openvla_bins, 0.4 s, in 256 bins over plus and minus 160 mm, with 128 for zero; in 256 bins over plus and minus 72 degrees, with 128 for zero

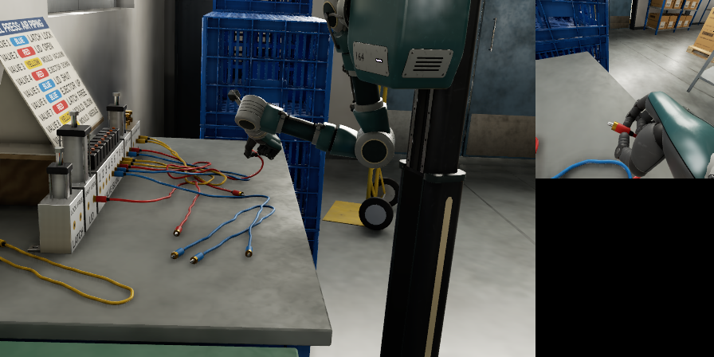R -37 -60 1756, -35 69 63, 77 -18 61, 1, tips 18 35 105, 19 57 108, 6 45 63, -10 43 56, -22 42 51. Base. Camera 492, 5 -96 -28

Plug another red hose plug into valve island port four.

121 141 61 132 83 113 0 129 132 124 129 125 124 128 128 128 128 128 128 128 128 128 128 128 128
